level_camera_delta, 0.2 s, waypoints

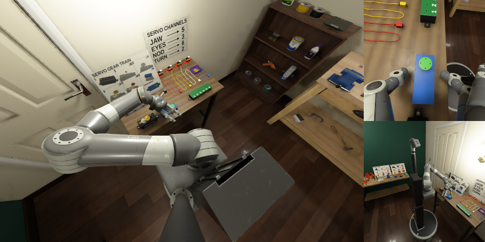R -100 764 505, 46 84 30, 60 -4 -80, 81, tips 0 -53 176, 30 125 157, 0 51 178, -30 125 157. Base. Camera 821, 0 89 45, 100 0 0

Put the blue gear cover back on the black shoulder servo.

R500508499500501500491t500509500i500499500m500491500r500501500 B500500500
